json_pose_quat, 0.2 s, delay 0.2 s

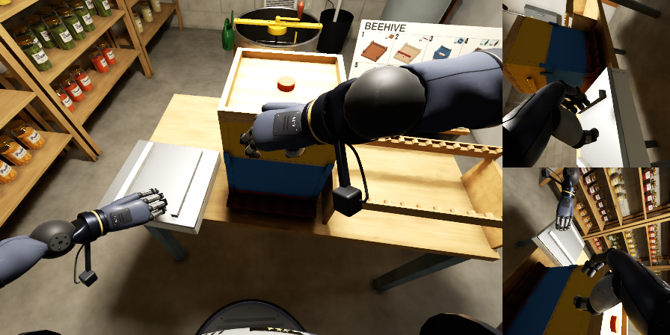R 406 -53 364, 44 -8 -89, 18 98 0, 44, tips 15 17 124, 24 77 126, 6 76 125, -10 40 66, -22 39 59. L 425 263 110, 64 -2 -77, -16 97 -16, 45, tips 14 -17 124, 21 -77 126, 5 -77 125, -12 -76 122, -27 -79 109. Base. Camera 124 -2 703, 59 -2 -81, -4 -100 0
{"right": {"position": [0.406, -0.053, 0.364], "rotation": [0.228, 0.090, 0.969, -0.020], "gripper": 0.044, "thumb": [0.015, 0.017, 0.124], "index": [0.024, 0.077, 0.126], "middle": [0.006, 0.076, 0.125], "ring": [-0.010, 0.040, 0.066], "little": [-0.022, 0.039, 0.059]}, "left": {"position": [0.425, 0.263, 0.110], "rotation": [0.335, -0.103, 0.935, -0.046], "gripper": 0.045, "thumb": [0.014, -0.017, 0.124], "index": [0.021, -0.077, 0.126], "middle": [0.005, -0.077, 0.125], "ring": [-0.012, -0.076, 0.122], "little": [-0.027, -0.079, 0.109]}, "base": [0.000, 0.000, 0.000]}

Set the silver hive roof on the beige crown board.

{"right": {"position": [0.414, -0.030, 0.340], "rotation": [0.232, 0.090, 0.968, -0.020], "gripper": 0.045, "index": [0.024, 0.076, 0.126], "little": [-0.021, 0.039, 0.059]}, "left": {"position": [0.454, 0.284, 0.110], "rotation": [0.312, -0.044, 0.948, -0.041], "thumb": [0.015, -0.017, 0.124]}}
